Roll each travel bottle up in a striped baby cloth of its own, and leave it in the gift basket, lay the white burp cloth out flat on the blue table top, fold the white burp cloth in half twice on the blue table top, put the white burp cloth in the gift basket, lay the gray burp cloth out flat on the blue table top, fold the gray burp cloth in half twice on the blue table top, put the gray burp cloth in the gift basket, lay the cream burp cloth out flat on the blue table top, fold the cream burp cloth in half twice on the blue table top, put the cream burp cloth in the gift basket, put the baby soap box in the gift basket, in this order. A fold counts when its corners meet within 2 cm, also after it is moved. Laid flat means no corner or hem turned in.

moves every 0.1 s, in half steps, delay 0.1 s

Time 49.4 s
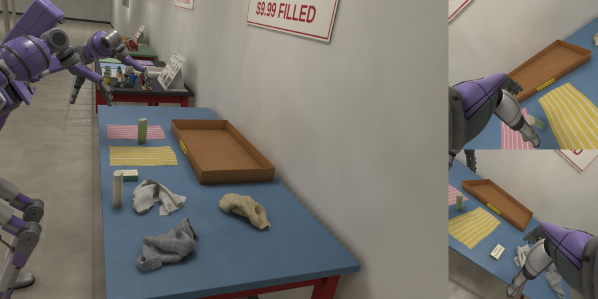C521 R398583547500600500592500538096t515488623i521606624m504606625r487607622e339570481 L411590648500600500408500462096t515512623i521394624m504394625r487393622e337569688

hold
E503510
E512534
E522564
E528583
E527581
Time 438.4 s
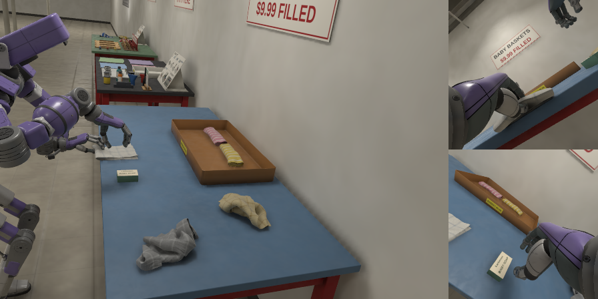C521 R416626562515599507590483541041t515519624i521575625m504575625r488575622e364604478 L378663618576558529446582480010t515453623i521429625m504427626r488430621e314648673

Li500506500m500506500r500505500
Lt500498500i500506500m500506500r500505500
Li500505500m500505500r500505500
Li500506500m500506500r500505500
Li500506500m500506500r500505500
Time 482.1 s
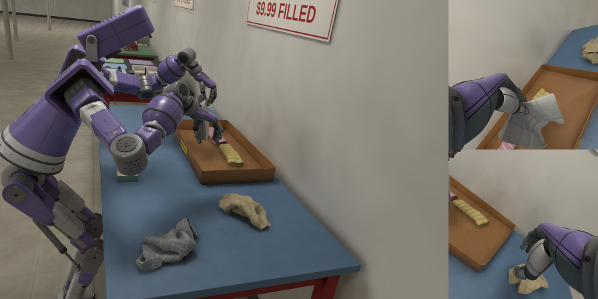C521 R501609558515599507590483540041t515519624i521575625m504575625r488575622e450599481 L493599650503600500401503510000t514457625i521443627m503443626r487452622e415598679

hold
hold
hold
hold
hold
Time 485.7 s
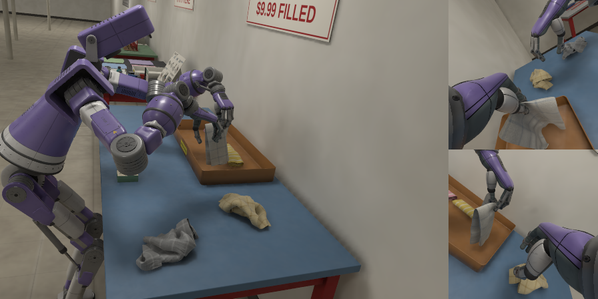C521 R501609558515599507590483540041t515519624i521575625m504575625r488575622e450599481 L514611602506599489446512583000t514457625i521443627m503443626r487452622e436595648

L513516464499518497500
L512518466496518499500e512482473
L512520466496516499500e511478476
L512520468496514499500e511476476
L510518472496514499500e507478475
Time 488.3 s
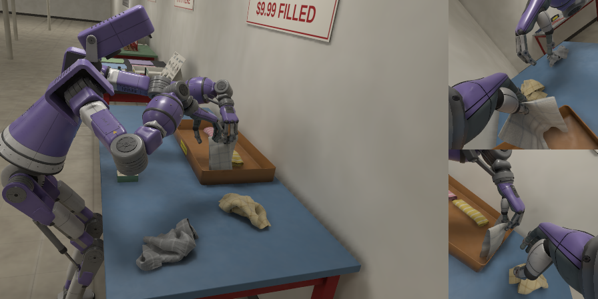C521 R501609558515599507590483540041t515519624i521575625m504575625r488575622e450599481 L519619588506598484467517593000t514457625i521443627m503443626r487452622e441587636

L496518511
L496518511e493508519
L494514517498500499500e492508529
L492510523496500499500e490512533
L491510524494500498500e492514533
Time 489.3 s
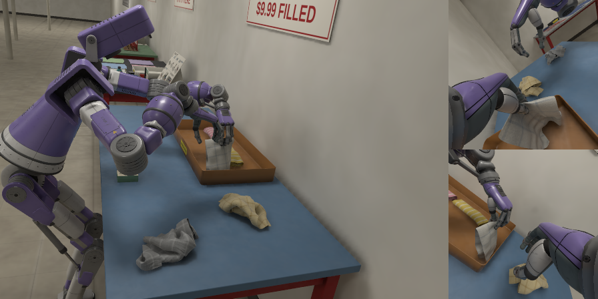C521 R501609558515599507590483540041t515519624i521575625m504575625r488575622e450599481 L516625598507597479467523592000t514457625i521443627m503443626r487452622e436594649

L491512524496500499500
L492514523496500499500
L491516524494500498500
L492516523
L492514523496500499500
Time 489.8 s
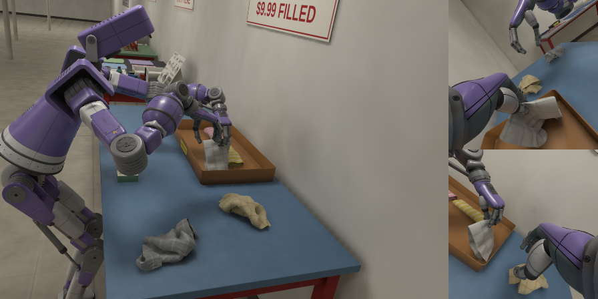C521 R501609558515599507590483540041t515519624i521575625m504575625r488575622e450599481 L513629604509596475467527591000t514457625i521443627m503443626r487452622e433598654

L492514521494500498500
L492514523494500498500
L492514523
L494510515498500499500
hold
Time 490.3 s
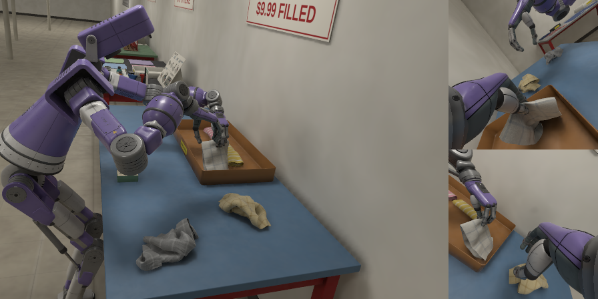C521 R501609558515599507590483540041t515519624i521575625m504575625r488575622e450599481 L511632609511595471468531590000t514457625i521443627m503443626r487452622e430602658

hold
hold
hold
hold
L497508509498500499500
L492518521494500498500
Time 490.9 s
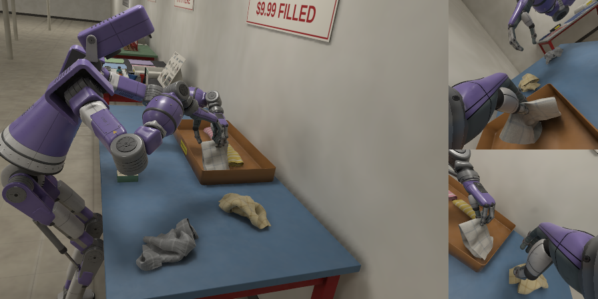C521 R501609558515599507590483540041t515519624i521575625m504575625r488575622e450599481 L511633610511595471468531589000t514457625i521443627m503443626r487452622e429603658

L490524528492500499500
L492520527492500497500
L490522526494500498500
L491522524494500498500
L490524526492500497500
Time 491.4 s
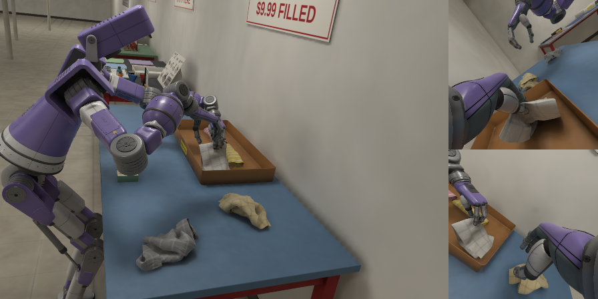C521 R501609558515599507590483540041t515519624i521575625m504575625r488575622e450599481 L508639617513593465468538587000t514457625i521443627m503443626r487452622e425607661

L490524526492500497500
L490524526492500497500
L492520523492500497500
L492522523492500499500
L492520521492500497500
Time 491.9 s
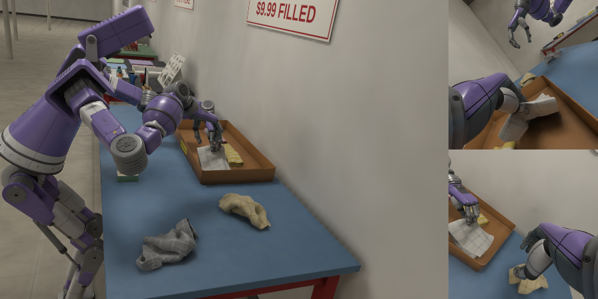C521 R501609558515599507590483540041t515519624i521575625m504575625r488575622e450599481 L506645623515589458469545584000t514457625i521443627m503443626r487452622e422612663

L492522521492500497500
L492524523492500497500
L492522521492500497500
L492520521492500497500
L492520521492500497500
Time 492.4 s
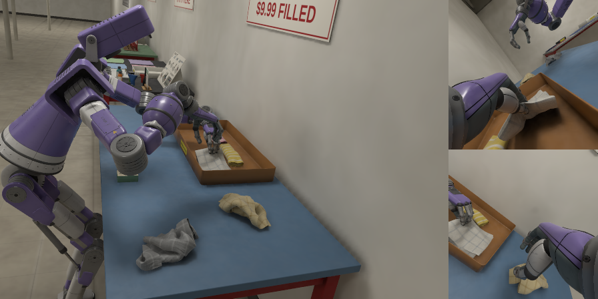C521 R501609558515599507590483540041t515519624i521575625m504575625r488575622e450599481 L504651629518585451471552580000t514457625i521443627m503443626r487452622e420614663

L493520519492500497500
L493518519494500498500
L493518519494502498500
L494518521492500497500
L495516519492500497500
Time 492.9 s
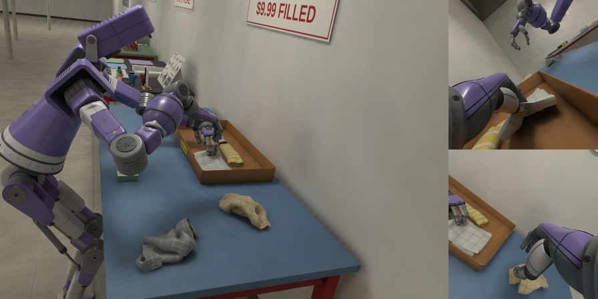C521 R501609558515599507590483540041t515519624i521575625m504575625r488575622e450599481 L503655633519582446472557577000t514457625i521443627m503443626r487452622e421614661

L496512511
hold
hold
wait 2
L499504502
L499508504
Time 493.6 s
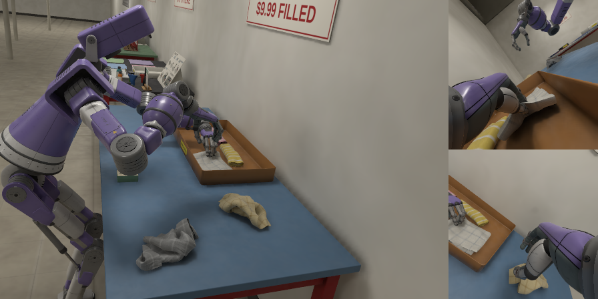C521 R501609558515599507590483540041t515519624i521575625m504575625r488575622e450599481 L502656635520581445472559576000t514457625i521443627m503443626r487452622e423613660

L498510506
L499510504t503478492i499516494
L499506502t502486495i499510496m501504498r500496500
Lt501503499i500499498m501497499r500489500
Lt501514499i500489500m500492499r500484501
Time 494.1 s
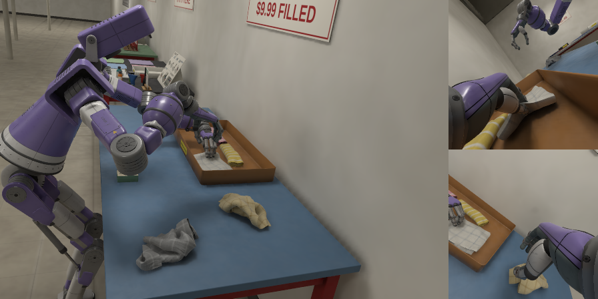C521 R501609558515599507590483540041t515519624i521575625m504575625r488575622e450599481 L502659636520581445472559576000t514457625i521443627m504443626r487450622e424612659

Lt501515499i500491499m500491499r501490499
Lt501513499i500493499m500494500r500492499
Lt500505500i500499499
Lt500501500
hold
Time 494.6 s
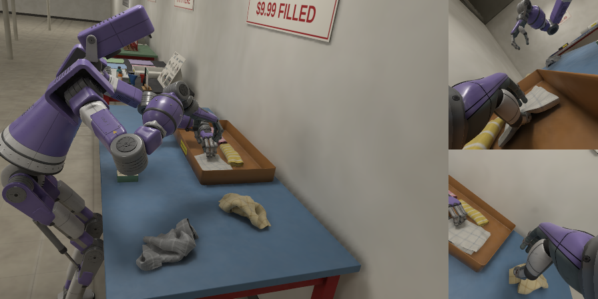C521 R501609558515599507590483540041t515519624i521575625m504575625r488575622e450599481 L502659636520581445472559576023t515472624i521434625m504434625r487434621e424612659

hold
L499500502
L497500508
L495500513
L494500517502500501500
L493498519
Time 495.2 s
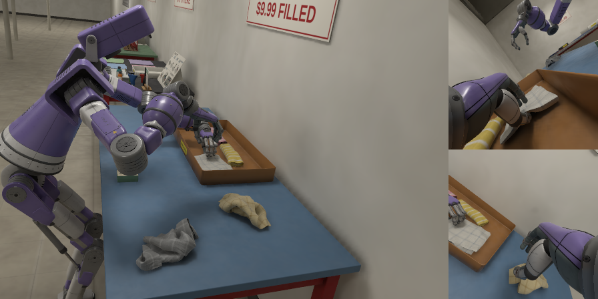C521 R501609558515599507590483540041t515519624i521575625m504575625r488575622e450599481 L501659638520581445472558576023t515472624i521434625m504434625r487434621e424612660

L493498519504500501500
L493500519
L493500519502500501500
L493498519502500501500r500499500
L492488516508496503500
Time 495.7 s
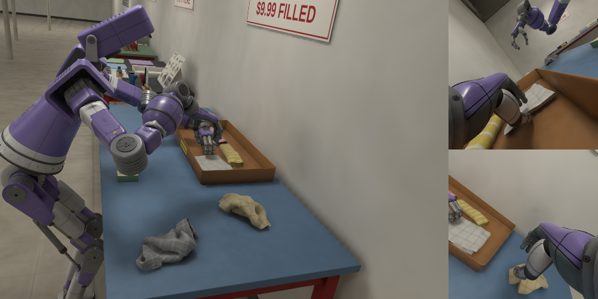C521 R501609558515599507590483540041t515519624i521575625m504575625r488575622e450599481 L499658643519583447472556578023t515472624i521434625m504434625r487434621e423611663

L487478512511492504500t500501500i500499500m500499500r500499500e441526555
L483472513513490505500
L484470509512488507500i500499500r500499500
L487468500514486507500
L491464490514484507500t500501500i500499500
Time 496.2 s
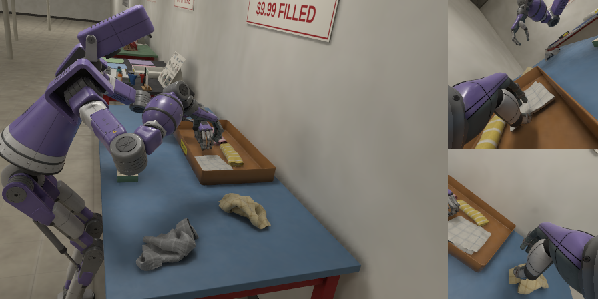C521 R501609558515599507590483540041t515519624i521575625m504575625r488575622e450599481 L495651646519590461460543581025t515473624i521433625m504433625r487432621e409615675

L490464486516482510500
L489464483516480510500m500499500r500499500
L491462484516480510500
L491464484514482507500
L495476490509490505500
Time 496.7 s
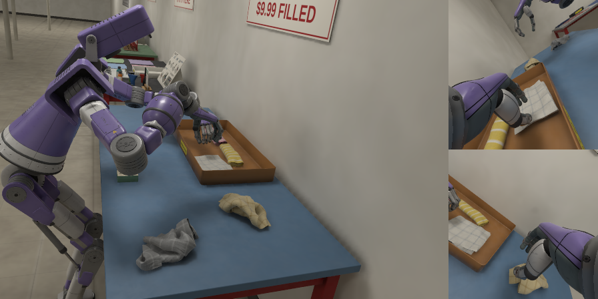C521 R501609558515599507590483540041t515519624i521575625m504575625r488575622e450599481 L493642642517596477444528578026t515474624i521432625m504432625r487431621e402611683

hold
L500500500
hold
hold
hold
Lt500502500i500498500m500501500
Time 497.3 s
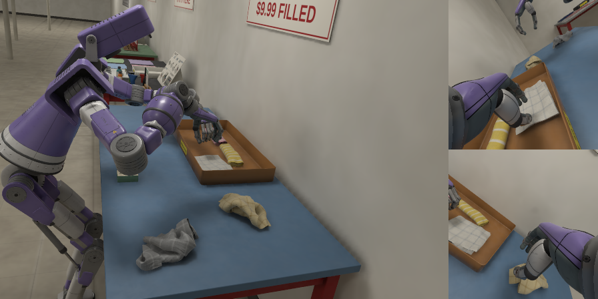C521 R501609558515599507590483540041t515519624i521575625m504575625r488575622e450599481 L493641642516596478443528578027t515474624i521432625m504432625r487431621e402611684

Lt500509502i499489502m500509494r500505498
Lt500522502i497475502m501519478r501521485
Lt500531499i495469499m502520463r502527467
Lt500528497i495475496m501511462r503521454
Lm501505474r502508466
Lm500501489
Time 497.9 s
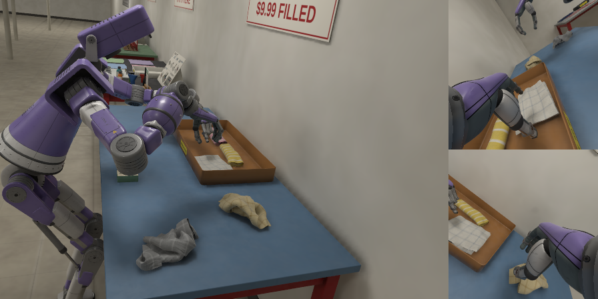C521 R501609558515599507590483540041t515519624i521575625m504575625r488575622e450599481 L493641642516596477443528578067t515508624i516397625m506455582r490461578e402611684

Lm500501495r500500494
Lr500499496
Lt500499500i500501500
L502500501r500499498
L504500500502500501500t500496501i500502501
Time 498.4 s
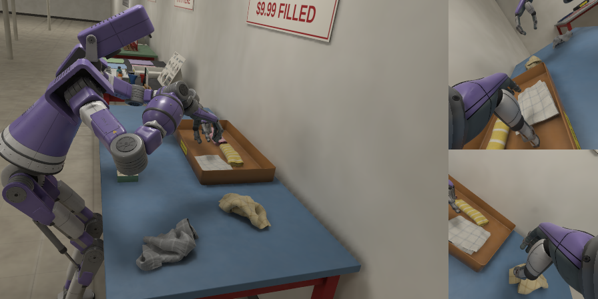C521 R501609558515599507590483540041t515519624i521575625m504575625r488575622e450599481 L493641642516596478443528578070t515511623i515396624m506456575r490460567e402611683

L505502498504502501500t500498501i500503501
L505504498503502503500t500495501i500507502
L507506498503504503500t500490502i500511502m500500498r500500499
L509506499506504502500t500495500i500506500m501500500r499500500
L509508499508504503500t500497499i500503499
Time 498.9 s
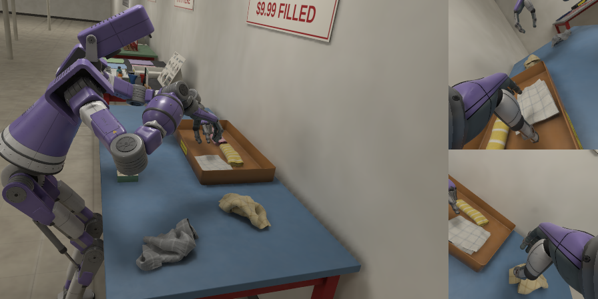C521 R501609558515599507590483540041t515519624i521575625m504575625r488575622e450599481 L494642642514597480445524580057t515502625i515405626m506456573r490460566e405610682

L508510496507504505500t500498499i500502499m500500501r500500501
L508512496505504504500t500496500i500505500
L510514497505504504500t500494500i500506500
L510516497507504505500t500495500i500506500
L508516495508504503500t500491500i500505500
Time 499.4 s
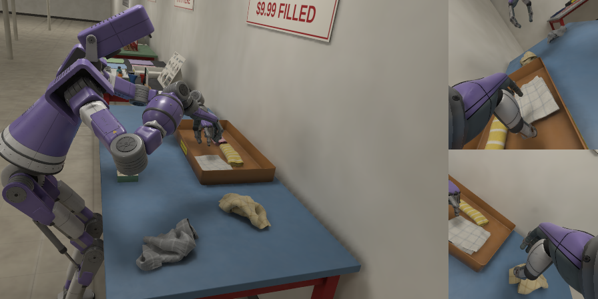C521 R501609558515599507590483540041t515519624i521575625m504575625r488575622e450599481 L496645641509598485447518583047t515497624i515412625m506456574r490460566e410609679

L508516496508504503500t500495500i500506500
L508518496507504505500t500491500i500506500
L508518496509506505500t500496500i500505500
L508522495509506505500t500492500i500505500
L508528495511506506500t500497500i500505500
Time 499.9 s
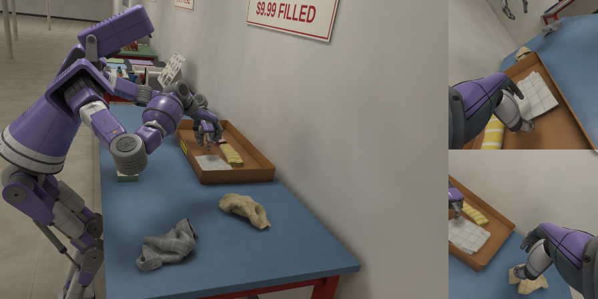C521 R501609558515599507590483540041t515519624i521575625m504575625r488575622e450599481 L498651641504600492450509586032t515486624i515421625m506456574r490460566e414608675

L508530495509504503500t500493500i500505500
L506532496506502502500t500497500i500505500
L503530499504502501500t500496500
L500526500t500499500i500501500
L500520500500500500500t500493499i500506499m500500499r500500498
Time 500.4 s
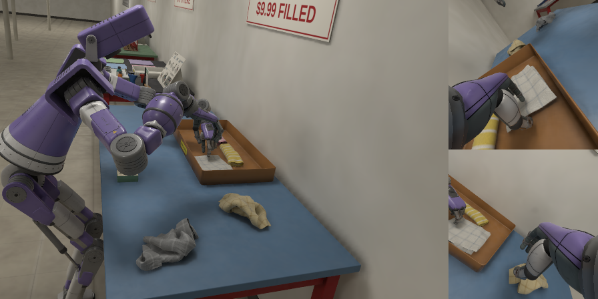C521 R501609558515599507590483540041t515519624i521575625m504575625r488575622e450599481 L499658640502600497452503588023t515480624i516427625m506456574r490460566e417609671

L500518500t500499500i500501500m500501500r500500499
L500510500t500493499i500507499m500500499r500500499
Lt500501500i500498500m500500501r500500501
hold
hold
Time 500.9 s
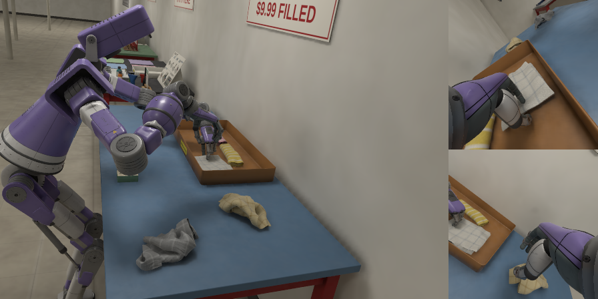C521 R501609558515599507590483540041t515519624i521575625m504575625r488575622e450599481 L499661640502600497452504588018t515476624i516429625m506457574r490460566e417610670

hold
hold
L500502500
L500504500
L501506498
L501506498
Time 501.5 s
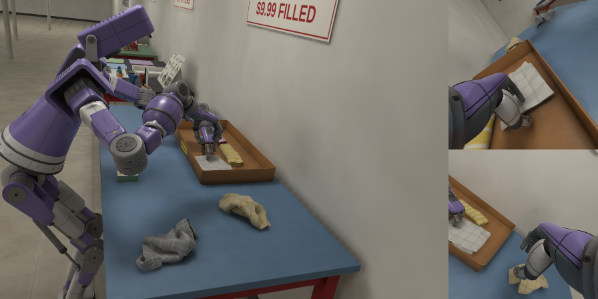C521 R501609558515599507590483540041t515519624i521575625m504575625r488575622e450599481 L499662640502600497452504588020t515477624i516428625m506457575r490460566e417610670

L500506500
L499506502i499500501
hold
L500506500
hold
Li499499500
hold
Li499498500
Lt500496500i500504500
hold
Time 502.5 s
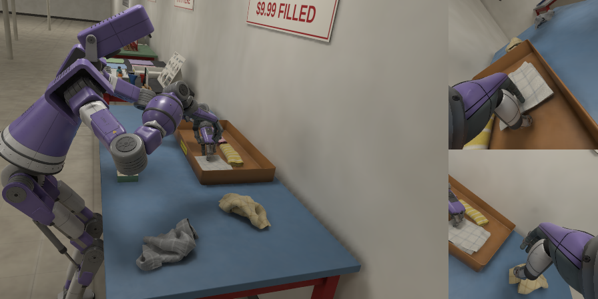C521 R501609558515599507590483540041t515519624i521575625m504575625r488575622e450599481 L499662640502600496452504588019t515477624i515430625m506457575r490460566e417611670

L499504502i500505500
Lt500497500i500505500
Lt500497500i500505500
Li501506500
Lt500497501i501506500
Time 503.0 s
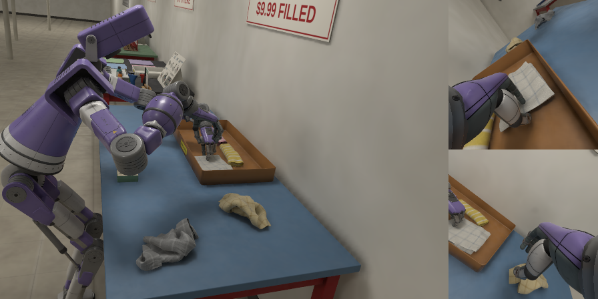C521 R501609558515599507590483540041t515519624i521575625m504575625r488575622e450599481 L500662639502600496452504588011t515472624i515434626m506457575r490460566e417611670

Lt500497500i501507499
Lt500496500i501507499
L499504504t500495500i501506500
hold
Lt500494500i500500499
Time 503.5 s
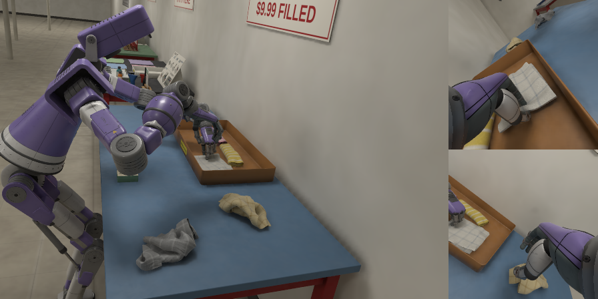C521 R501609558515599507590483540041t515519624i521575625m504575625r488575622e450599481 L500662640502600496452504588005t515469625i516440626m506457575r490460566e417610670

L499506502t500492499
Lt500491499
Lt500492499
Lt500492499i499500500
Lt501491497i500507498m500500499r500500499
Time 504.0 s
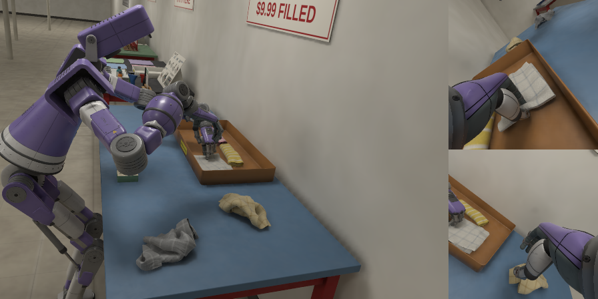C521 R501609558515599507590483540041t515519624i521575625m504575625r488575622e450599481 L500662640502600496452504588002t514464626i516438625m506456575r490460566e417611670

Lt502484494i502514496m500500497r500500497
Lt503479492i503519494
Lt503484494m500500497r500500497
Li502513495m500500497r500500497
Li502513495m500500497r500500497
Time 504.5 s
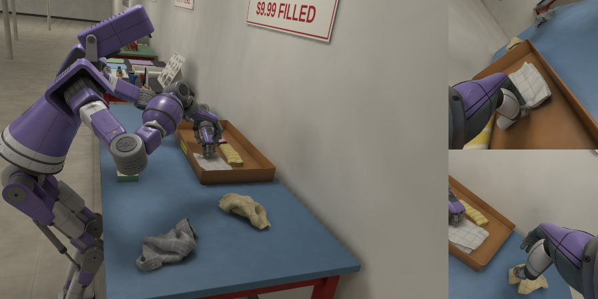C521 R501609558515599507590483540041t515519624i521575625m504575625r488575622e450599481 L500662640502600497452504588000t514459624i516444624m506456571r490460562e417611670

Lt502483493m500500497r500500497
Lm500500497r500499497
Lm500500497
Lm500500497r500499498
Lm500500497r500499498
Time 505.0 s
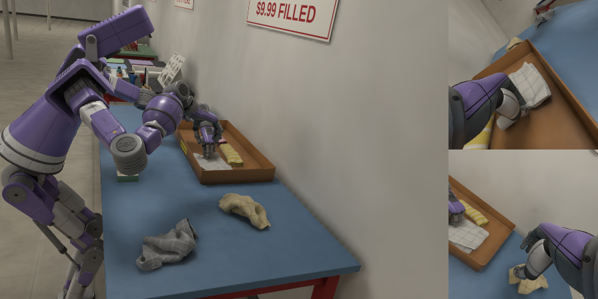C521 R501609558515599507590483540041t515519624i521575625m504575625r488575622e450599481 L500662640502600497452504588000t514459624i516444624m506456566r490459558e417611670

Lm500500497
Lm500499498r500499499
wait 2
L501500498
L502496494500500500500
L503488491498500499500
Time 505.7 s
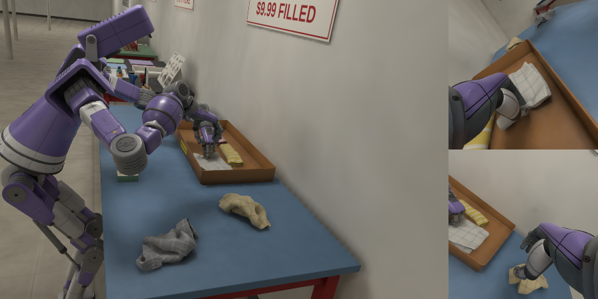C521 R501609558515599507590483540041t515519624i521575625m504575625r488575622e450599481 L500662640502600497452504588000t514459624i516444624m506455563r490457556e417610670

L506480489496500499500
L507474488496500499500
L508472484497500497500
L507470481
L507470481
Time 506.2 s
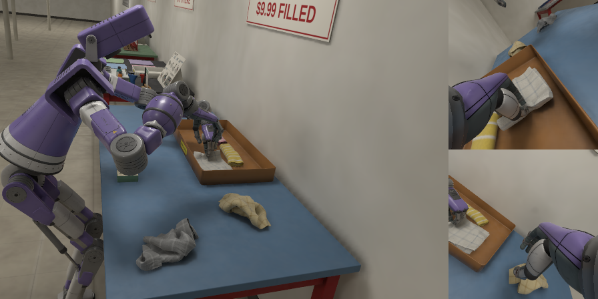C521 R501609558515599507590483540041t515519624i521575625m504575625r488575622e450599481 L501656636504600494452507588000t514459624i516444624m506455563r490457556e418609670

L509470482
L509470482
L507472481
L507472481
L507470481500498500500
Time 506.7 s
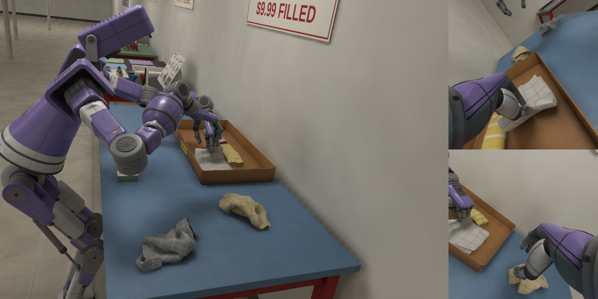C521 R501609558515599507590483540041t515519624i521575625m504575625r488575622e450599481 L503648631504600494452507588000t514459624i516444624m506455563r490457556e421606669

L509470480
L508470479501498503500
L507470481
L506470483500498500500
L507470486500498500500
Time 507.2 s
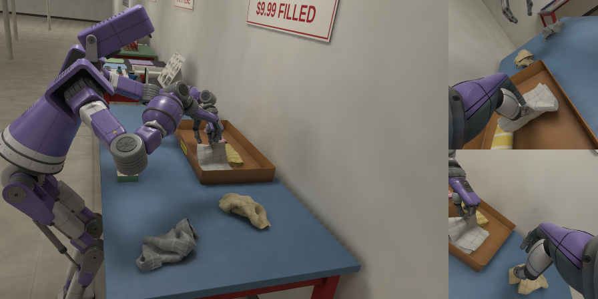C521 R501609558515599507590483540041t515519624i521575625m504575625r488575622e450599481 L505640626503600495451506587000t514459624i516444624m506455563r490457556e424602667

L507468486502498501500
L505468487502496501500
L505466487
L503466491500496500500
L502466490502496501500e508478503
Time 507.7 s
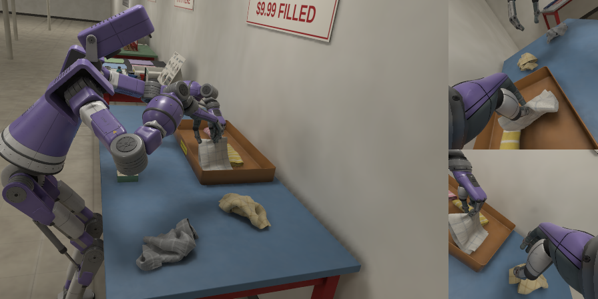C521 R501609558515599507590483540041t515519624i521575625m504575625r488575622e450599481 L507631622503600496448505585000t514459624i516444624m506455563r490457556e426598666

L502466490502494501500e505476504
L502466490501494503500
L502464490501492503500
L499468491502492501500
L499466491502492501500
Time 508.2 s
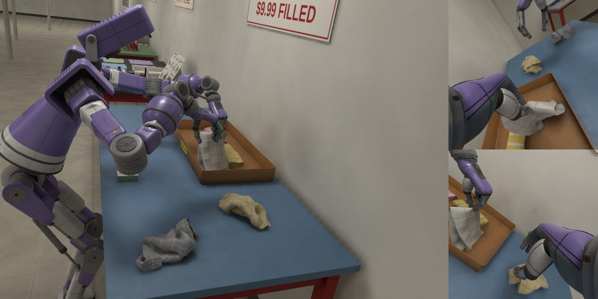C521 R501609558515599507590483540041t515519624i521575625m504575625r488575622e450599481 L507622620502600498443503582000t514459624i516444624m506455563r490457556e428593666

L500466494502490501500
L499464491502490501500
L498468495502492501500
L498474495501492503500
L499480497501494503500
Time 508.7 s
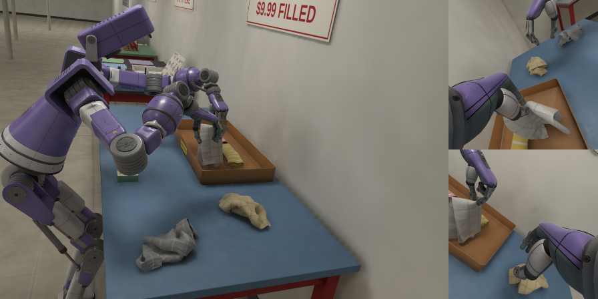C521 R501609558515599507590483540041t515519624i521575625m504575625r488575622e450599481 L507614618501600499437501578000t514459624i516444624m506455563r490457556e429589666

L499484497502496501500
hold
L500498500
hold
hold
